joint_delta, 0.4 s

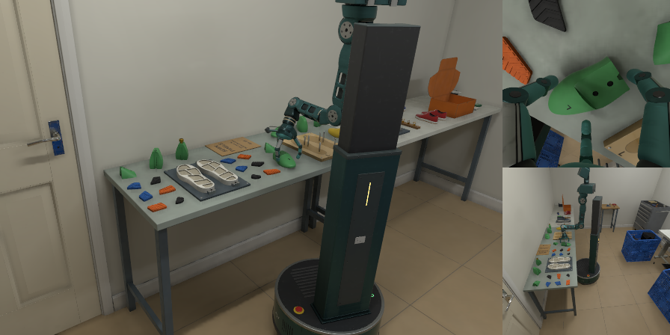R joints -21 -2 94 39 -101 80, 308 157 42, 0 -1 -100, 57 -82 1, 114, tips 0 -57 153, 67 38 153, -54 31 152. Torso joints 827. Base. Camera -1329 839 776, 87 -27 -42, -28 -96 3

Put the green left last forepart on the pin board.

R500504448495538469501t500500500i500500500m500500500
